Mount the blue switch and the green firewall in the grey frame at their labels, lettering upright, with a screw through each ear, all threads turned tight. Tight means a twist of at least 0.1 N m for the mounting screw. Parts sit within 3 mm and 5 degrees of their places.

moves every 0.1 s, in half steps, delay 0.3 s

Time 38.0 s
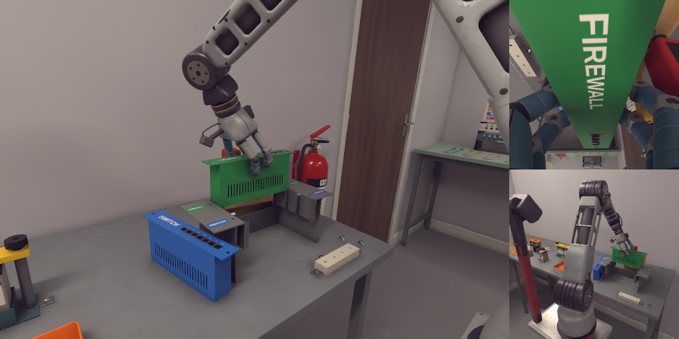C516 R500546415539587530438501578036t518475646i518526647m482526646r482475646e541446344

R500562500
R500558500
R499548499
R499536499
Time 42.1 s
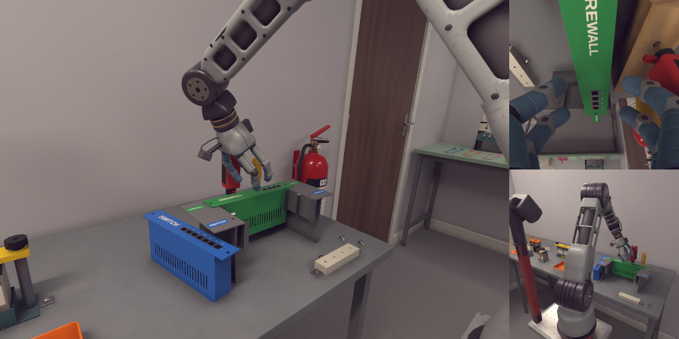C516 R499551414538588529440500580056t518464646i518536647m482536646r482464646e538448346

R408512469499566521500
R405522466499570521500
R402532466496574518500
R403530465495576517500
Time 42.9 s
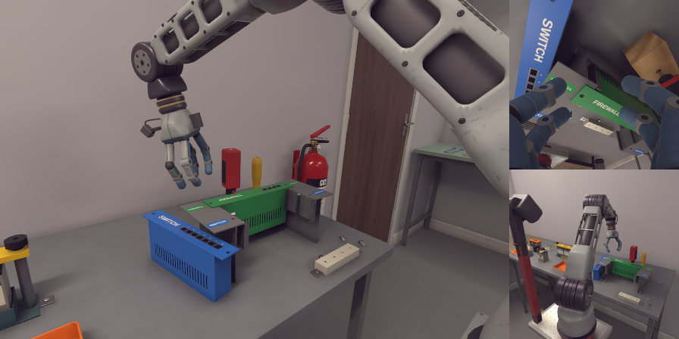C516 R464550402526596498525495597056t518464646i518536647m482536646r482464646e524460351

R464544479496528501500
R484540485
R498524493
R500510497
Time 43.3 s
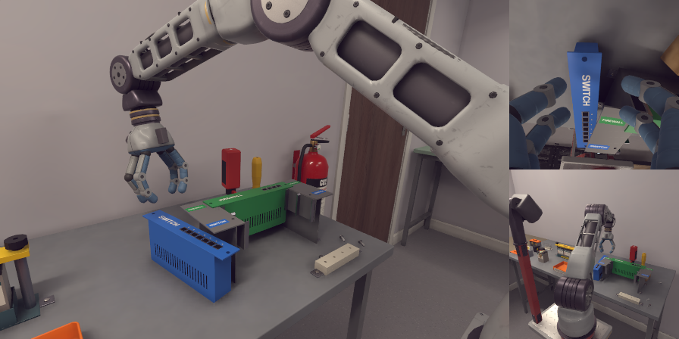C516 R449558395521597485561499579056t518464646i518536647m482536646r482464646e514472355

hold
hold
hold
hold
R503518497
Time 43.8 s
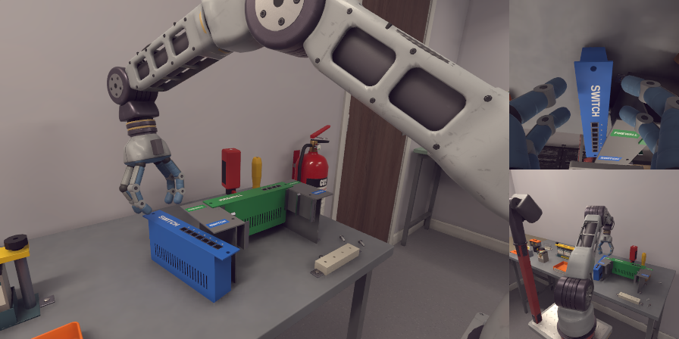C516 R448562393520597484563500578056t518464646i518536647m482536646r482464646e512475355

R508536494500502500500
R510548493
R510546493t500501500i500498500m500499500r500501500
R508546491t500505500i500495500m500495500r500505500
R507540493
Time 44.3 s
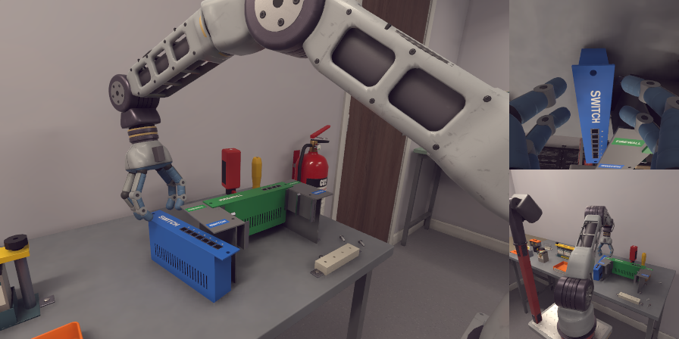C516 R449567393520597484563500578056t518464646i518536647m482536646r482464646e512475355

R504524496t500504500i500495500r500505500
Rt500504500i500495500m500496500r500505500
Rt500504500i500495500m500496500r500505500
Rt500504500i500495500m500496500r500505500
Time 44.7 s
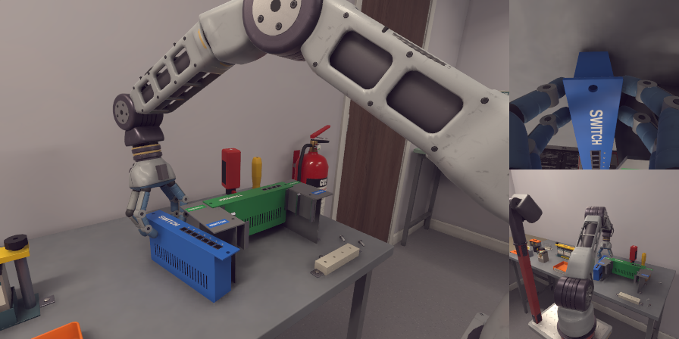C516 R451575391520597484563500577048t518469646i518532647m482532646r482468646e511476355

Rt500504500i500495500m500496500r500505500
Rt500499500i500499500m500496500r500499500
Rt500501500i500498500m500499500r500502500
Rt500510498i500485496m500487497r500515496
Rt500520494i500472490m500475491r500528490
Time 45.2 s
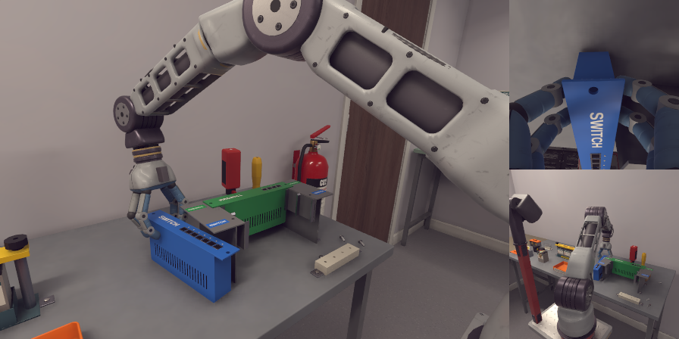C516 R451576391520597484563500577040t518472647i518528647m482528647r482472647e511476355

Rt500525490i500465484m500466485r500536484
Rm500467486r500534485
R490496496t500523491
R479492490
R463492484i500466485
R456494480
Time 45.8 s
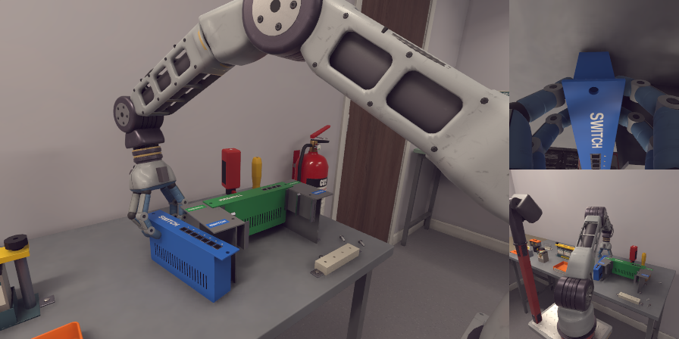C516 R451576391520597484563500577036t518475646i518526646m482526646r482475646e511476355

R452494478
R454492478
R460500481499504501500
R471504486
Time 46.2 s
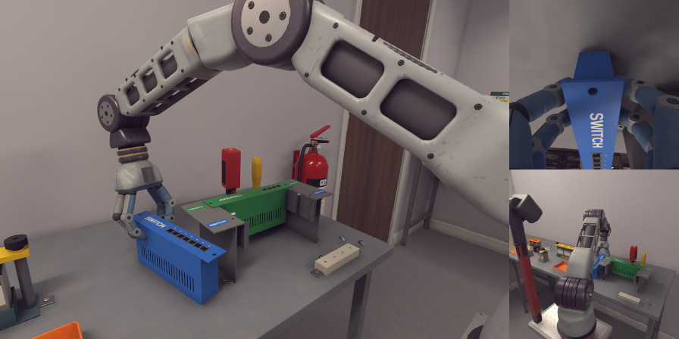C516 R443575388520597484563500578035t518475646i518526646m482526646r482475646e508480354

R484504493
hold
hold
hold
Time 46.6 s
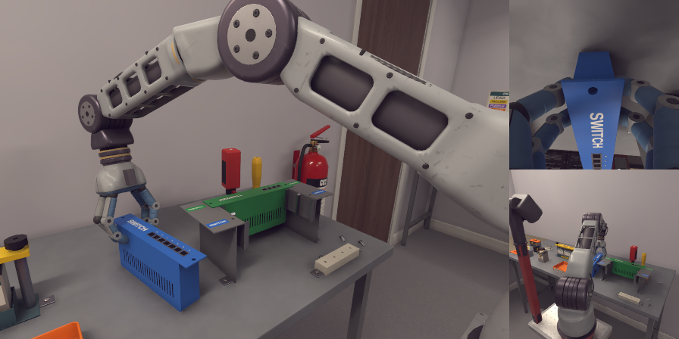C516 R436576384519597484563500577035t518475646i518526646m482526646r482475646e503485353

R500500500500500500500t500512497i500482495m500483495r500518495
Rt499500500i500499500m500500501r500501500
Rt500499500i500501500m500501500r500499500
hold
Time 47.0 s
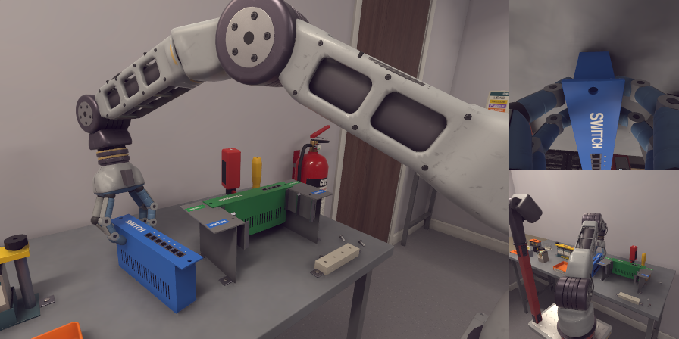C516 R435576384519597484564500577036t518475646i518526646m482526646r482474646e503486352

Rt500500499m500500499
Rt500499500i500501500m500501500r500500499
Rt500496500i500504500m500505500r500496500
Rt500491500i500509500m500509500r500491500
Rt500493500i500507500m500507500
Rr500495500
Ri500501500
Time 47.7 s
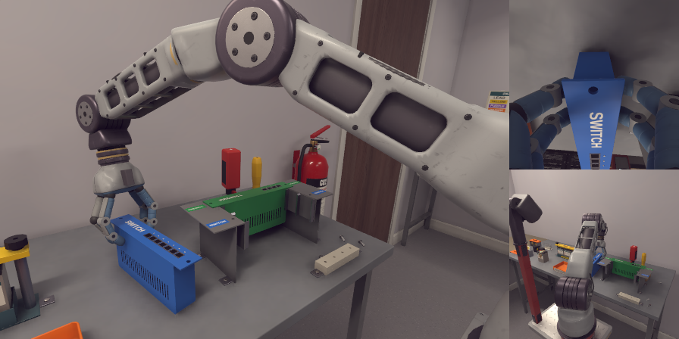C516 R435576384519597484564500577042t518471646i518529647m482529646r482471646e503486352

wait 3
R500486500
R501474499501500501500t500498500i500502500m500502500r500498500
R504468499503500503500t500497500i500503500m500503500r500497500
R506470497503500503500
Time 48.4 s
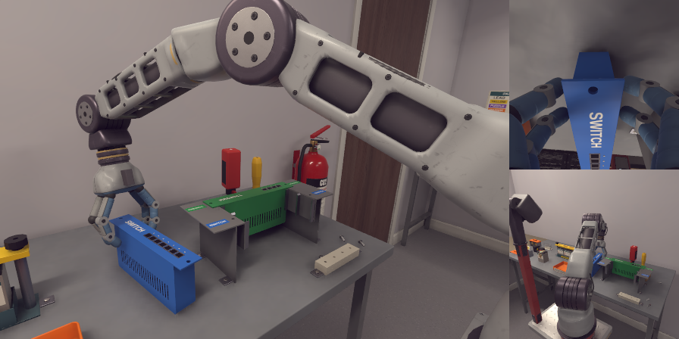C516 R435576384519597484564500577056t518464646i518536647m482536646r482464646e503486352

R508472494504500504500
R510474490507500507500
R514478488509500511500
R517482486510500513500
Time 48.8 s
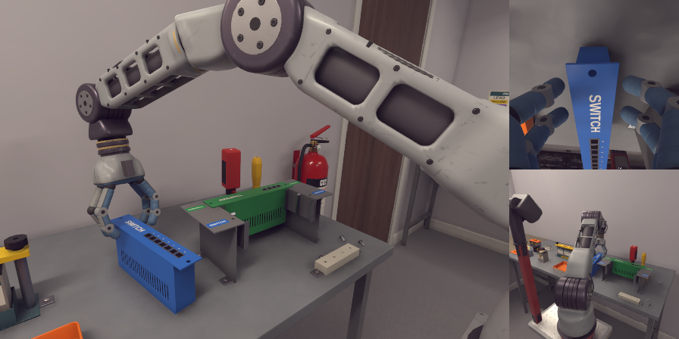C516 R436570384518597485564500577060t518462646i518538647m482538646r482462646e505481351

R524478481514500517500
R531472474519500524500
R540464467525500529500
R547464462527500532500
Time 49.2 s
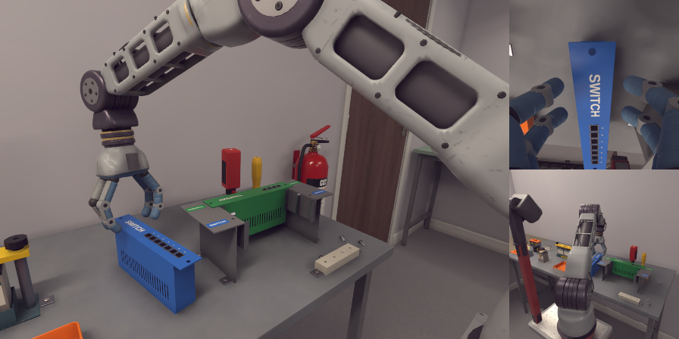C516 R439566382511599491564500577061t518462646i518538647m482539646r482461646e510471347

R546472461527500532500
R542490468523500528500
R526514478514500520500
R513530490
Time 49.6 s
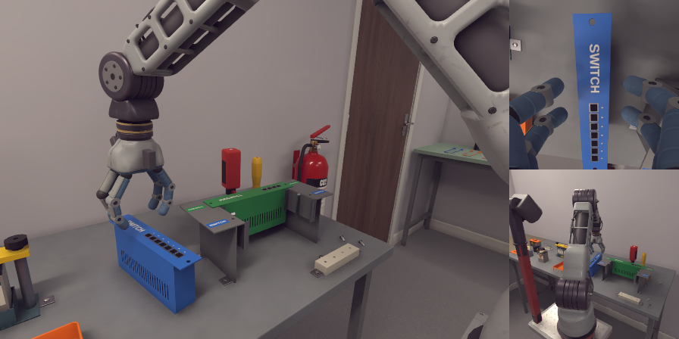C516 R446559376492599507564500577061t518462646i518539647m482539646r482461646e526452336

R501526499
R500510500
R500502500
hold
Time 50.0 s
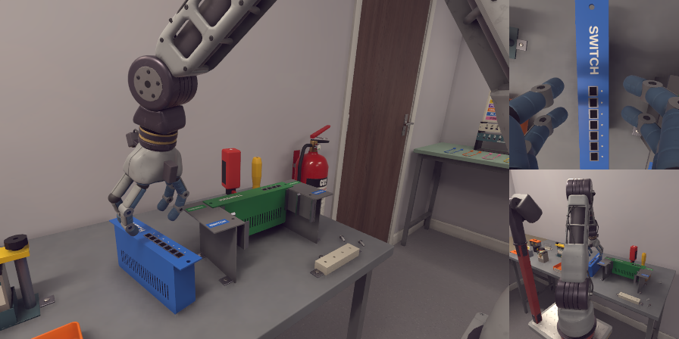C516 R451560371477596518564501577061t518462646i518539647m482539646r482461646e535444330

R500504500
R500518500
R500536500
R499548499
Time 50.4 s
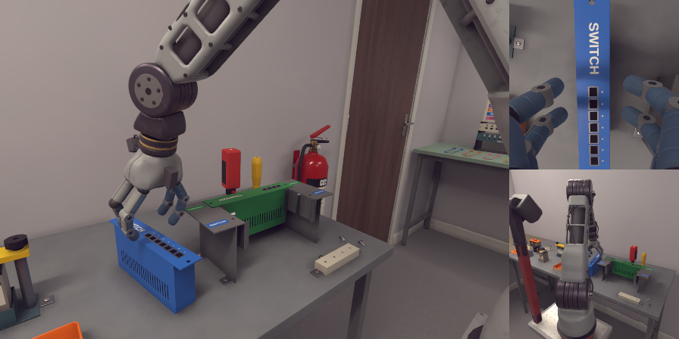C516 R451562371478596518564501577061t518462646i518539647m482539646r482461646e535445330

R500548497503502500500t500502500i500498500m500498500r500502500
R500546497t500505500i500495500m500495500r500505500
R500540497
R500526500t500505500i500495500m500495500r500505500
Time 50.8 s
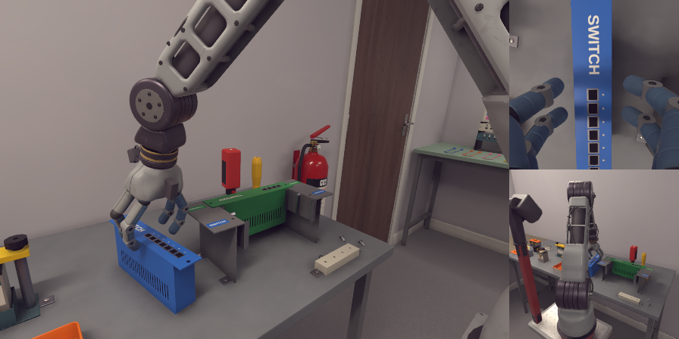C516 R451568371478596518564500577061t518462646i518539647m482539646r482461646e532447331

Rt500505500i500495500m500496500r500505500
Rt500505500i500495500m500496500r500505500
Rt500505500i500495500m500496500r500505500
Rt500505500i500495500m500496500r500505500
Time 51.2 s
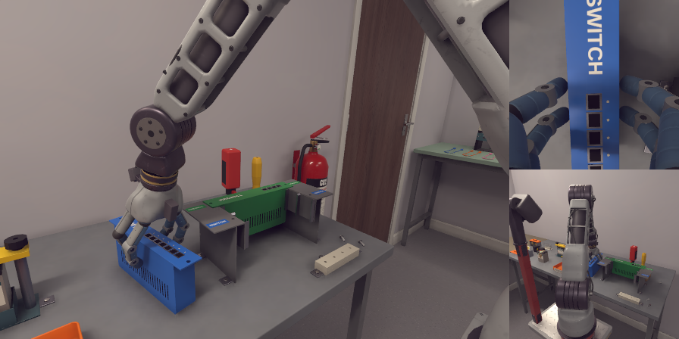C516 R451576371478596519564499577052t518466646i518534647m482534646r482466646e527450333

Rt500505500i500495500m500496500r500505500
Rt500499500i500495500m500496500r500505500
Ri500499500m500496501r500499500
Rt500505499i500493498m500494499r500507498
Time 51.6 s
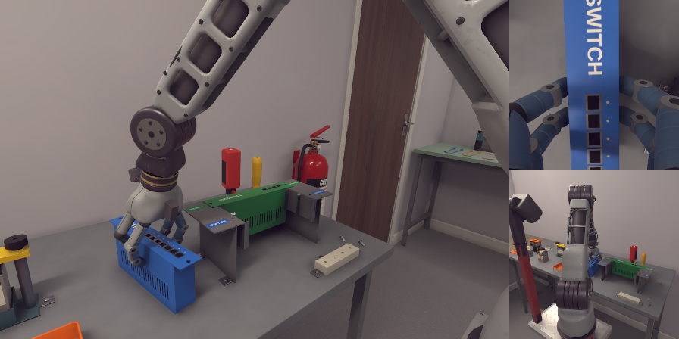C516 R451576371478596519564499577041t518472646i518529647m482530646r482471647e527450333

Rt500516495i500479493m500481494r500521493
Rt500524492i500468487m500470488r500533487
Rt500525490i500465484m500467485r500535485
Ri500465485m500467486
Rt500524491
hold
R500496500
hold
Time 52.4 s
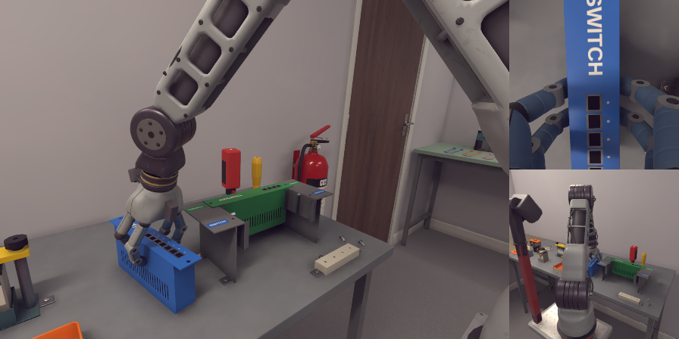C516 R451576371478596519564500577036t518474646i518526646m482526646r482474646e527450333

hold
R500478500
R500458500
R500430500
R501412499
R503404500
R503410500
R501430501
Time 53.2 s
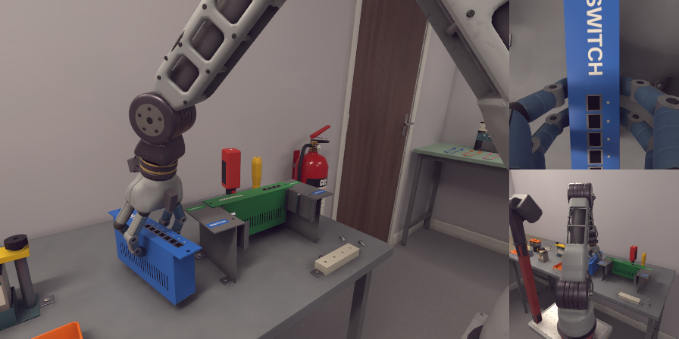C516 R451569371478596519564499577036t518474646i518526646m482526646r482474646e531447331

R501448499500498500500
R500472500
R501486499
hold
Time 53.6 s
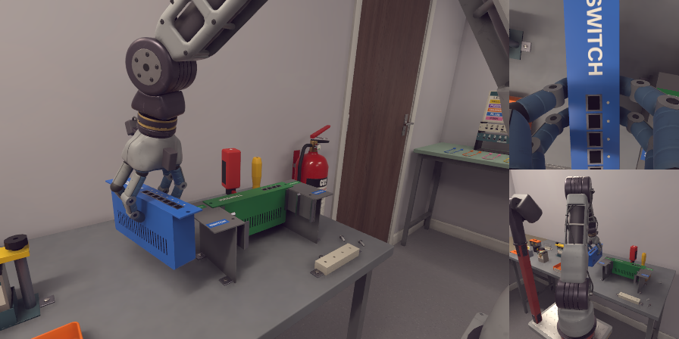C516 R452552371478596519564499577036t518474646i518526646m482526646r482474646e539442328

hold
R501476501
R504452501500498500500
R511426505499494499500
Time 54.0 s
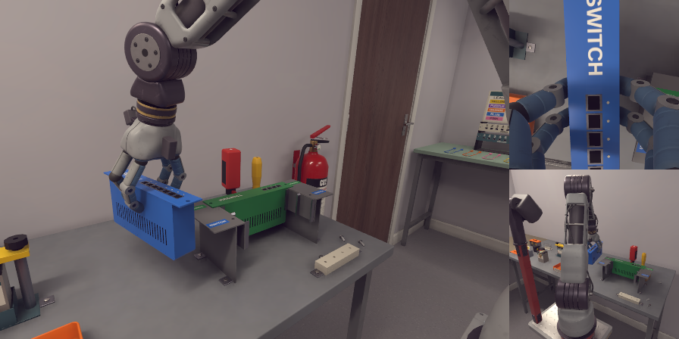C516 R452549371478596519564500577036t518474646i518526646m482526646r482474646e541441327

R524416509499486496500
R547418520499470496500
R568426530497456494500
R590444539496446493500
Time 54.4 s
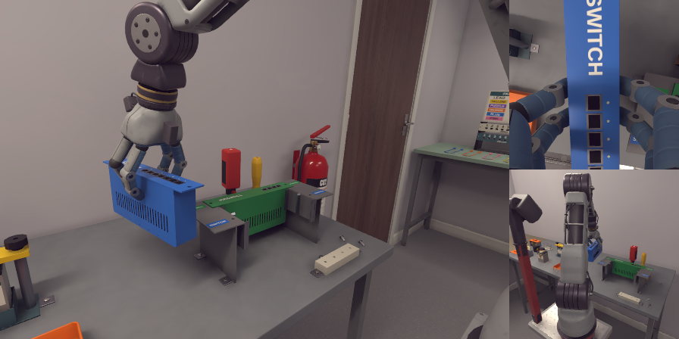C516 R453542371478596518562499578036t518474646i518526646m482526646r482474646e544439326

R600458544497438494500
R605474546499434496500
R606486549497432497500
R606500549496432499500
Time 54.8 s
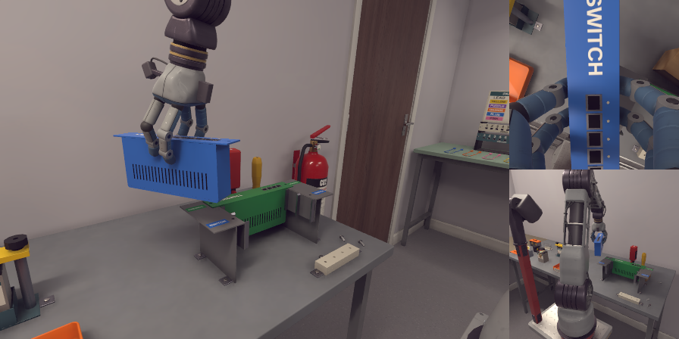C516 R465527377477597510538499592036t518474646i518526646m482526646r482474646e556435325

R607512548497432500500
R604522545497432503500
R598526545497436506500
R586528541499444507500
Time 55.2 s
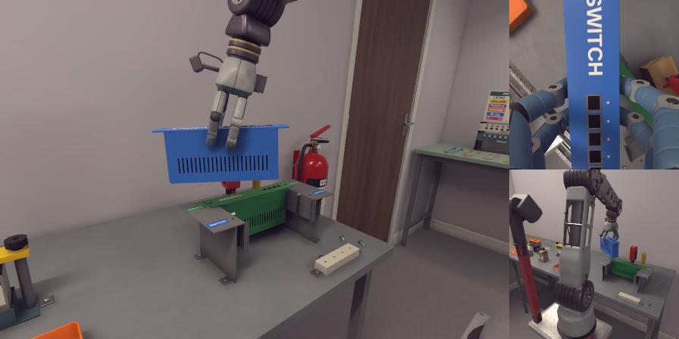C516 R487525386477597497492501600036t518474646i518526646m482526646r482474646e566433327

R571526533500454506500
R546528519500470503500
R521528510499486501500
R506516503
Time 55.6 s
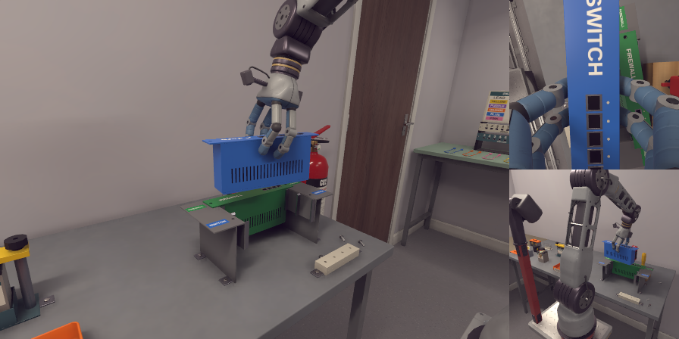C516 R507531395477596485449502586036t518474646i518526646m482526646r482474646e569433332

hold
R501494499501500499500
hold
hold
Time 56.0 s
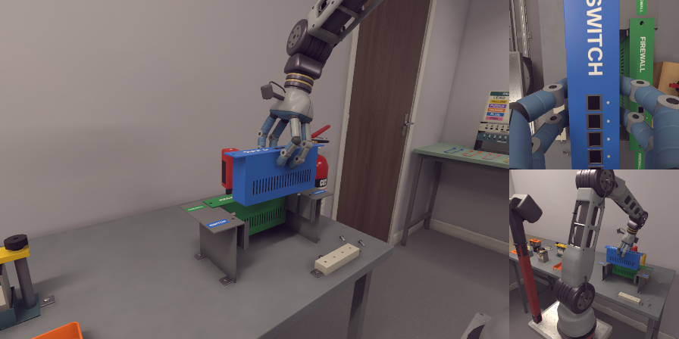C516 R513537398477595480438501578036t518474646i518526646m482526646r482474646e569434336

R499506499
R499518499501498501500
R499526499
R501526499
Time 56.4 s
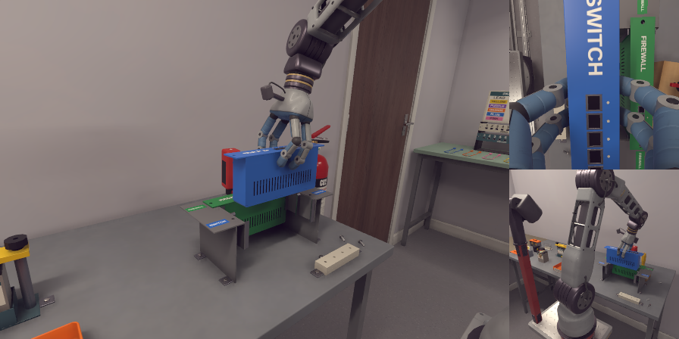C516 R513537397478596481438501578036t518474646i518526646m482526646r482474646e569434336

R500526500
R501526499
R500528500
R501532501
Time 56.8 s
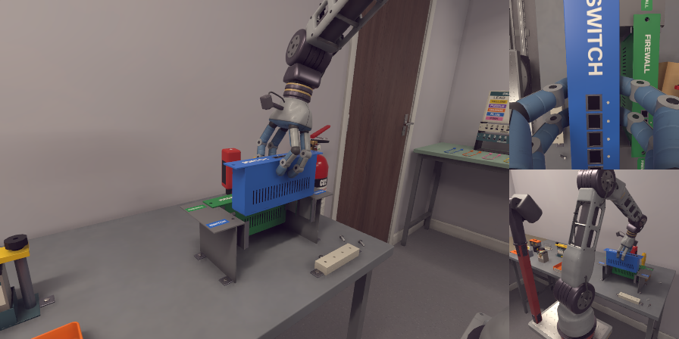C516 R513542397478596481437500578036t518474646i518526646m482526646r482474646e568435338

R501544501
R501558501
R500562500
R500560500
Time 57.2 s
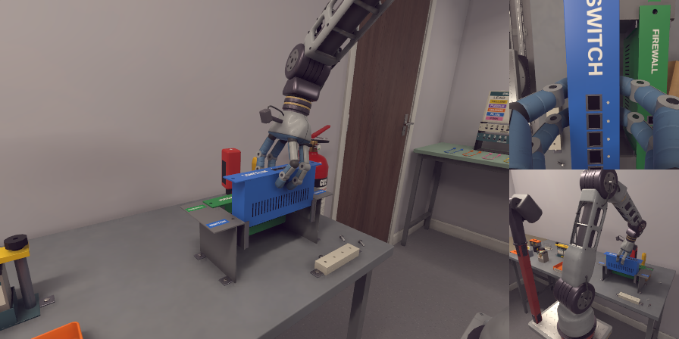C516 R513549397477596481437500578036t518474646i518526646m482526646r482474646e566436341

R500548500
R501536501
R503516500
hold
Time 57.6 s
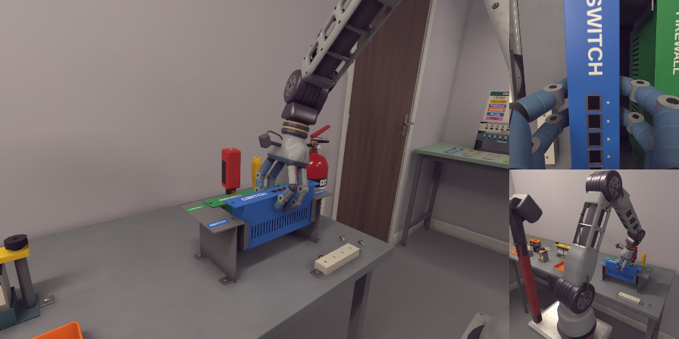C516 R513562397478596481437501578036t518474646i518526646m482526646r482474646e563440348

R500494500
hold
hold
hold
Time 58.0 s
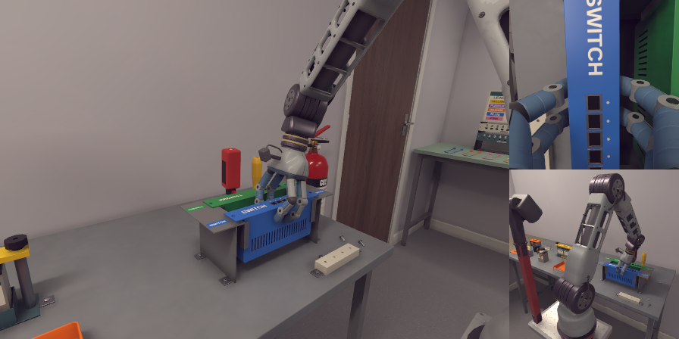C516 R513568397478596481437500578036t518474646i518526646m482526646r482474646e561441351

R501496501
R500502500t500519493i500473490m500475491r500526490
R500504500t500506498i500490498m500491498r500509498
R500504500t500499500i500500501m500500501r500500501
Ri500501500m500501500r500499500
hold
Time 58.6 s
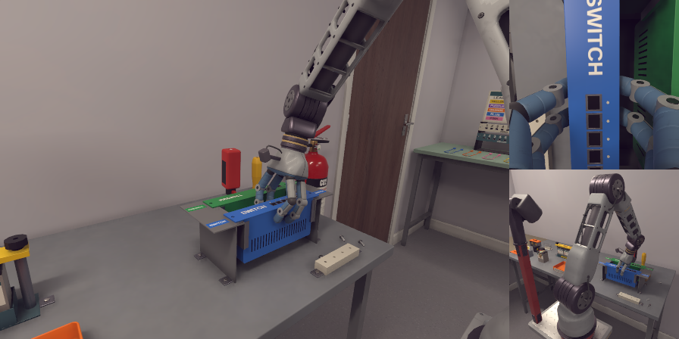C516 R513568397478596481437500578036t518474646i518526646m482526646r482474646e561441351

R501502499t500500499i500501499m500501499r500500499
Rt500498500i500502500m500502500r500498500
Rt500493500i500507500m500507500r500493500
Rt500492501i500509500m500509500r500492500
R500502500t500494500i500506500m500506500r500494500
hold
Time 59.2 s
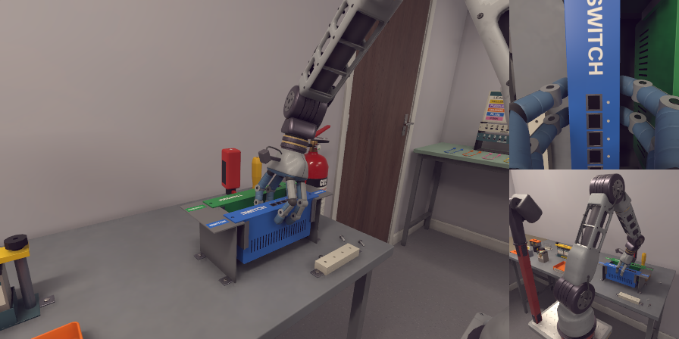C516 R513569397478596481437500578041t518471646i518529646m482529646r482471646e561442351

hold
hold
R500490500
R501478499
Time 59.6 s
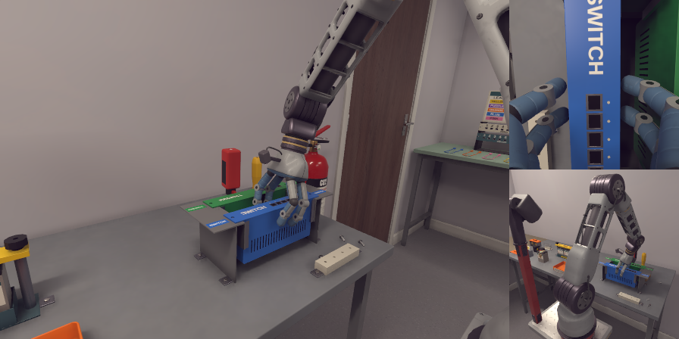C516 R513569397478596481437500578056t518464646i518536647m482536646r482464646e561442351

R501472499
R500474500
R499474501
R500474500
R500474500
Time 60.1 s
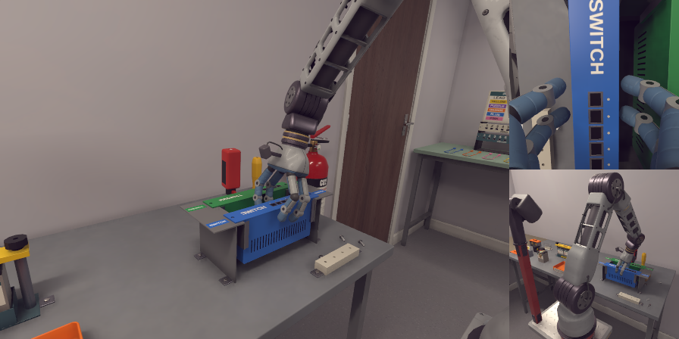C516 R513565397478596481437500578056t518464646i518536647m482536646r482464646e562440349

R500472500
R500468500
R500466500
R500476500
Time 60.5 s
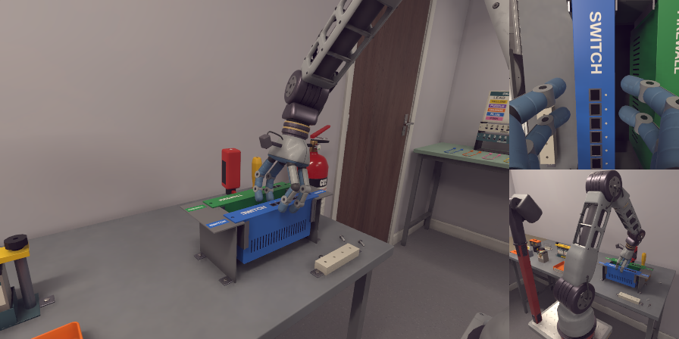C516 R513560397478596481437500578056t518464646i518536647m482536646r482464646e563439346

hold
hold
hold
Rt500498501i500502501m500502501r500498501
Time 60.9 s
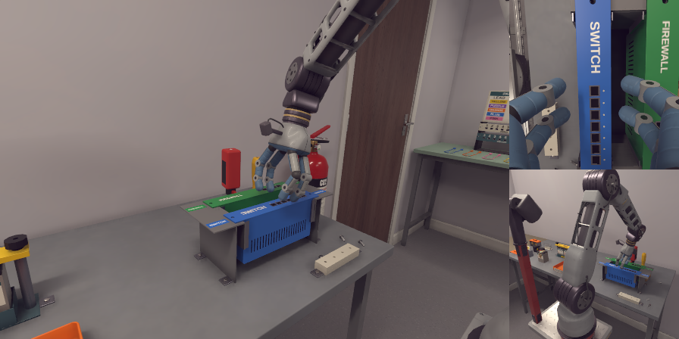C516 R513554397478596482437500578056t518464646i518536647m482536646r482464646e565437343

Rt500489503i500511502m500511502r500489502
Rt500476503i500524502m500524502r500476502
Rt500472501i500532500m500532500r500468500
Rt500475498i500526498m500526499r500474498
Rt500485497i500517497m500517497r500483497
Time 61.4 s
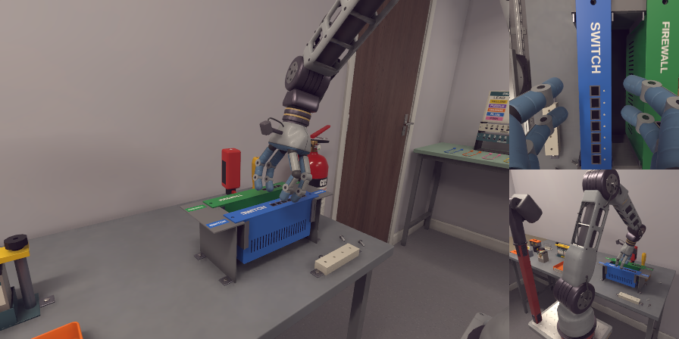C516 R513554397478596481437500578069t518457648i518542648m482542648r482458648e565437343

Rt500492498
Rm500503499
Ri500501500r500499500
hold
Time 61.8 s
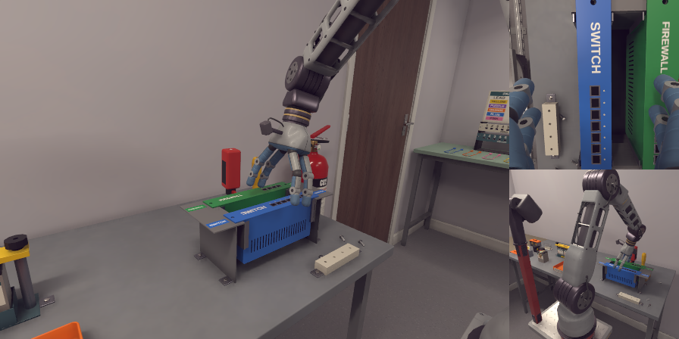C516 R513554397478596481437500578126t518428647i518572647m482572647r482428647e565437343

R500494500t500507500i500496500m500496500r500504500
R501484501500502500500t500510500i500492500m500492500r500508500
R506474503500504497500t500512500i500490500m500490500r500510500
R510470504500508497500t500509500i500490500m500489500r500510500
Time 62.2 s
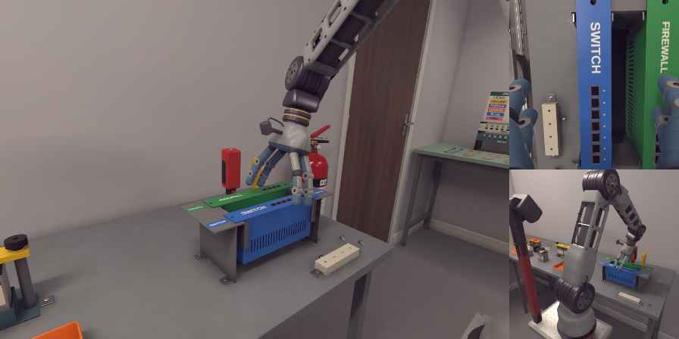C516 R513554397478596481437500578126t518426647i518574647m482574647r482426647e565437343

R520470508497514497500t500507500i500490500m500489500r500510500
R531472514497522497500t500505500i500489500m500489500r500511500
R543476519497530494500t500504500i500489500m500489500r500511500
R550476520496536493500t500505500i500489500m500489500r500511500
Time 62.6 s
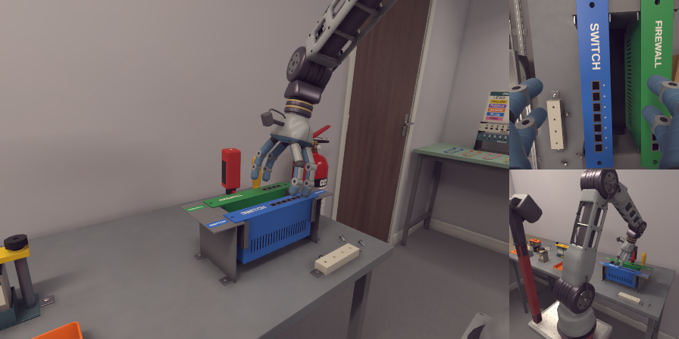C516 R515549398478596482441501580106t518440647i518562647m482561647r482438647e567436341

R556480523494540492500t500506500i500489498m500489497r500511498
R560482524494542492500t500507499i500489493m500488492r500511493
R561486526496544493500t500508499i500489489m500488488r500511489
R563490527496546493500t500509497i500489486m500489486r500511486
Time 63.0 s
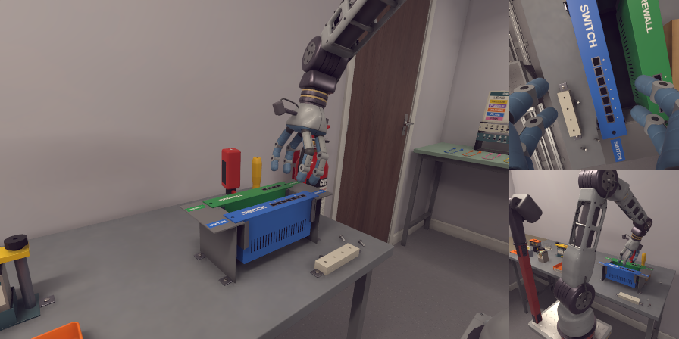C516 R524544402478596484460506591087t518446647i518549647m482548647r482451647e571435338

R564494526494548492500t500509494i500490490m500490491r500510490
R563498527494548492500t500509490i500490494m500490495r500510494
R563504527496548493500t500509488i500490498m500490499r500510498
R561514526496550493500t500509490i500494500m500495500r500506500
